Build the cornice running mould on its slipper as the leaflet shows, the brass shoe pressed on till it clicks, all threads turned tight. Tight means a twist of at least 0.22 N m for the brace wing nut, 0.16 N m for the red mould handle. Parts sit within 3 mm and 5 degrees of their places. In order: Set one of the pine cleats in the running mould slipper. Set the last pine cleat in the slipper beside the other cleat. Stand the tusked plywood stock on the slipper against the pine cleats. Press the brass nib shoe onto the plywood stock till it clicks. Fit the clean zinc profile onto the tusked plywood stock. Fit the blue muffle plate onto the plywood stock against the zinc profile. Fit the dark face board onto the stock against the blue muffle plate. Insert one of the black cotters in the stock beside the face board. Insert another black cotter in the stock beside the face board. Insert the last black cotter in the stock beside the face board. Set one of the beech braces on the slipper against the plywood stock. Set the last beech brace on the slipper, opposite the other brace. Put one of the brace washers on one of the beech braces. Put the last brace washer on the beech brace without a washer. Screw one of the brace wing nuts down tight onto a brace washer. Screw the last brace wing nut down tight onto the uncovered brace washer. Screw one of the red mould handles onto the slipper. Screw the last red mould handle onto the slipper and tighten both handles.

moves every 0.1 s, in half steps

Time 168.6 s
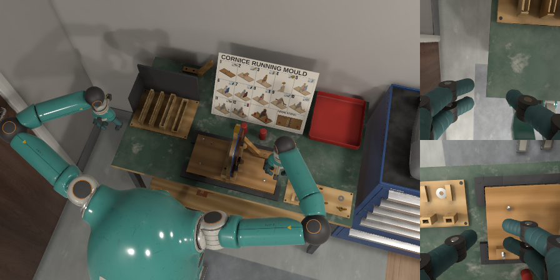C564 R552893404499600500403499526028t500477645i512522647m488522647e570830331 L385886453500600501597501474035t500527646i512474647m488474647e319825417

B513496500
R501502502 B527491501
B541487501
B551484501
B556482501
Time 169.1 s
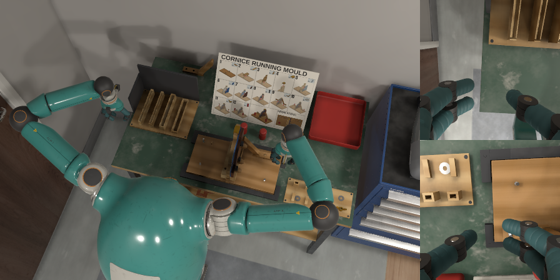C564 R561893418499600500403499526028t500477645i512522647m488522647e580830345 L394886466500600501597501474035t500527646i512474647m488474647e328825431

B556482501
B553483501
B547485501
B537488501
B524492501
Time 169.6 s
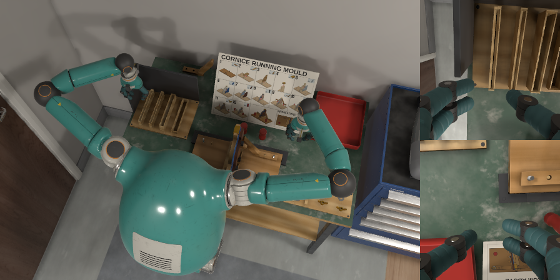C564 R577893443499600500403499525028t500477645i512522647m488522647e595830370 L410886491499600501597501475035t500527646i512474647m488474647e343825454

hold
hold
hold
hold
hold
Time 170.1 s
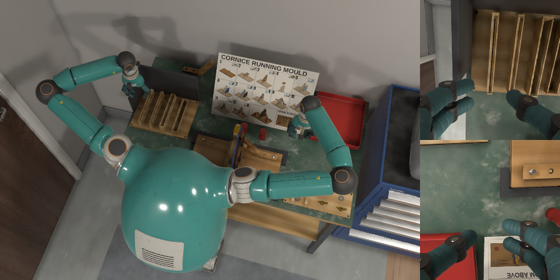C564 R577893444499600500403499525028t500477645i512522647m488522647e597830371 L410886491500600501597501475035t500527646i512474647m488474647e344825456

hold
hold
hold
L518490514503514501500
L538478532507528502500
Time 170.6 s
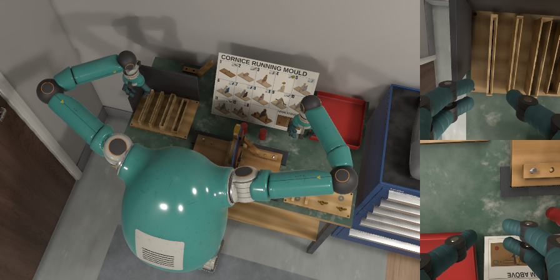C564 R577893444499600500403499525028t500477645i512522647m488522647e597830372 L412885493499600502596501471035t500527646i512474647m488474647e346825457

L557468549511542502500
L567460558514550503500
L573458562514554503500
L573460562515556499500e560488544
L575470566516558496500e555490537
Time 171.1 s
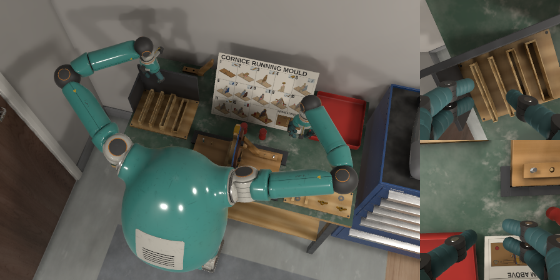C564 R577893445499600500403499525028t500477645i512522647m488522647e597830372 L430875508501599513573508432035t500527646i512474647m488474647e360822470

L575480567516558496500e554496535
L575488567515558494500
L575494567514558492500
L572518564513556491500
L563546559512550491500
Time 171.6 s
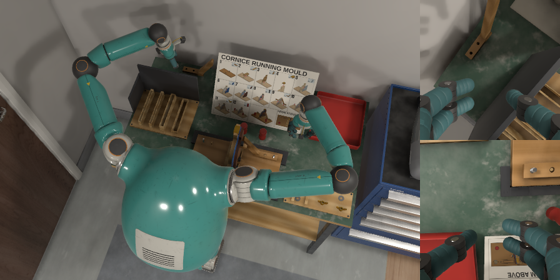C564 R577893445499600500403499525028t500477645i512522647m488522647e597830372 L451874526516597521529515405035t500527646i512474647m488474647e375825480

L554568552510544492500
L548578548509540490500
L547586544507536491500e529548521
L544586543507534491500
L544584541505534492500
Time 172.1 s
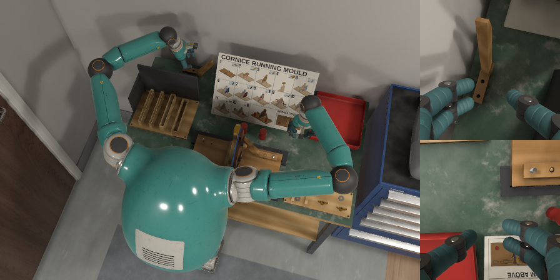C564 R577893445499600500403499525028t500477645i512522647m488522647e597830372 L465894539530594518493521402035t500527646i512474647m488474647e385838486

L540578538505532492500
L531562531503526492500
L521546522504518494500
L511522513503508497500
hold
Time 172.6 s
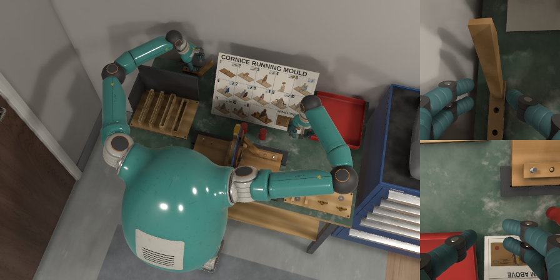C564 R577893445499600500403499525028t500477645i512522647m488522647e597830372 L473909546538591513475524406035t500527646i512474647m488474647e393849489

L500500500
hold
hold
hold
L504512500500502500500t500497499i500502499m500502499
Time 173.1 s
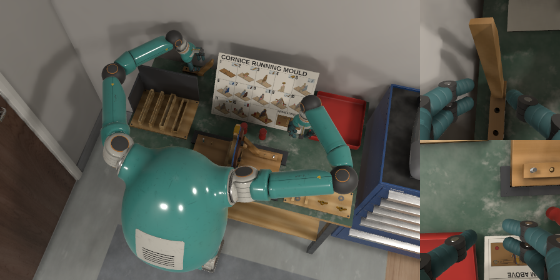C564 R577893445499600500403499525028t500477645i512522647m488522647e597830372 L473909546538591514475524406035t500527646i512474647m488474647e393849489

L509526501t500493498i500505498m500506498
L515540499t500497499i500502499m500502499
L516542498t500494499i500505499m500505499
L514538497t500502501i500498501m500498501
L509528496t500498500i500501500m500501500
